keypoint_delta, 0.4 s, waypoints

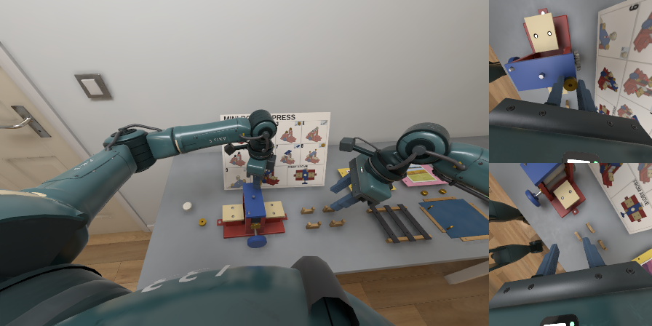R 238 384 270, -33 94 12, 32 -1 95, 46. L 43 444 373, 0 100 0, 28 0 96, 25. Base. Camera 597, 0 70 72, 100 0 0

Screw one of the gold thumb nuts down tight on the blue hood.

R500500500 L500499500505500467496500533 B500500500
